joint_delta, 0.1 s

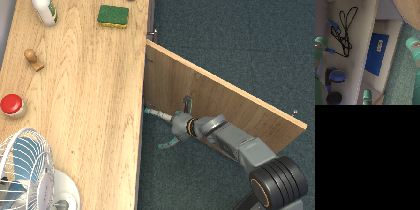R joints 17 29 113 83 30 53, 650 -63 525, 66 25 -71, -66 -26 -71, 142, tips 0 -81 147, 69 40 147, -69 40 147. Torso joints 35. Camera 341 237 1779, 28 -25 -93, -67 -74 0

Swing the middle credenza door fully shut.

R539427533361525609500t500501500i500500500m500500500
